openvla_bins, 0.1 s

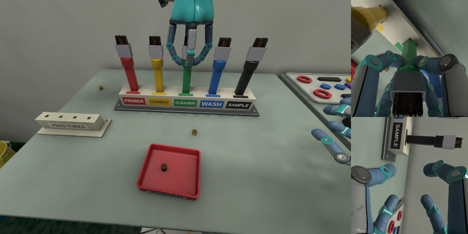R 272 4 217, -38 -45 81, 57 -80 -18, 49, tips 0 -31 123, 32 0 123, 0 32 123, -31 0 123. L 30 -136 307, -1 69 72, 1 -72 69, 21, tips 0 17 122, 18 0 122, 0 -17 122, -16 0 122. Base. Head 12 46. Camera 268, 0 -69 -72

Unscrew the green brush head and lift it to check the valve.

128 128 128 128 128 128 100 128 128 128 128 128 128 128 128 128 128 128 128 128 128 128 128 99 97 12 128 128 128 128 128 128 128 128 128 128 128 128 128 128 128 128 128
